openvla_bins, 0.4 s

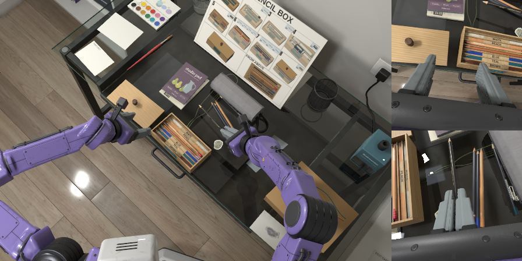R 102 5 1348, -47 -28 84, 77 -59 24, 6. L -181 -20 1280, 46 -13 88, 70 66 -27, 63. Base. Camera 2058, 1 -38 -93

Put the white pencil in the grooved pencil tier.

85 143 106 122 130 115 0 128 128 128 128 128 128 172 128 128 128
